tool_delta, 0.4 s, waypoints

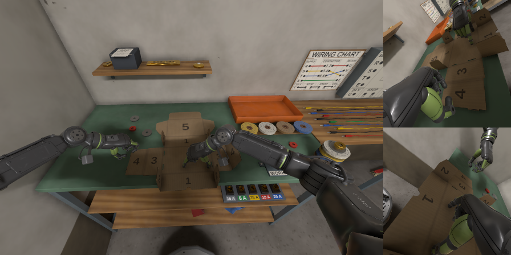R 17 581 357, -2 100 0, -100 -2 2, 68, tips 16 -11 122, 16 99 125, 6 44 75, -10 40 66, -21 39 60. L -276 541 390, 13 99 8, -84 15 -53, 10, tips 17 -29 107, 18 -65 108, 6 -44 74, -10 -41 66, -22 -39 60. Base. Camera 595, 0 69 72, 100 0 0

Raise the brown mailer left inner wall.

R505498517505502499485t502504501i502493502m500500500r500500500l501500500 L471522554499499499500t500500500i499500500m500500500r500500500l500500500 B500500500
